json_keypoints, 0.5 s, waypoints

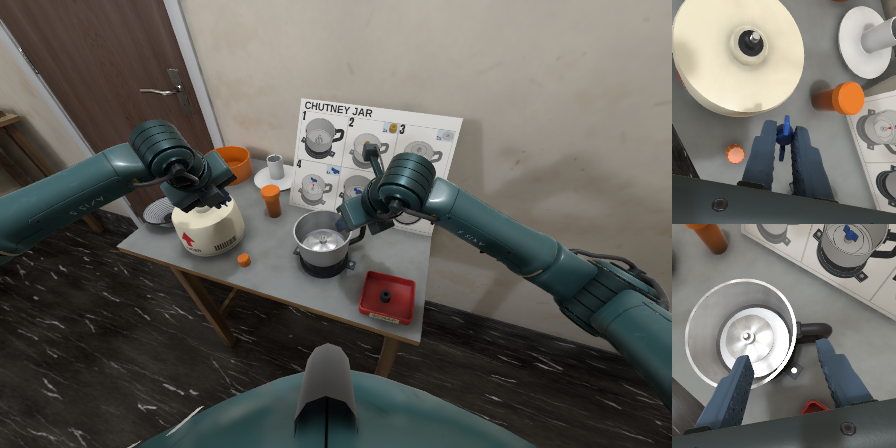R 507 -50 153, 52 25 -82, 45 -89 2, 56. L 562 233 168, 53 2 -85, 53 -79 31, 15. Base. Head -1 44. Camera 111 -2 529, 72 -2 -70, -3 -100 0
{"right": {"points": [444.6, -79.8, 250.8, 489.9, -15.8, 152.3, 524.4, -83.4, 153.5]}, "left": {"points": [499.2, 230.2, 269.9, 571.5, 219.2, 173.2, 552.9, 246.6, 162.4]}, "base": [0.0, 0.0, 0.000], "head": [-0.025, 0.773]}

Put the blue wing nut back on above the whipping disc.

{"right": {"points": [408.6, -188.3, 264.5, 450.1, -118.4, 165.5, 491.0, -198.3, 166.9]}, "left": {"points": [513.2, 120.3, 272.8, 554.2, 118.8, 159.6, 539.4, 131.7, 155.9]}, "base": [0.0, 0.1, 0.000], "head": [-0.027, 0.772]}
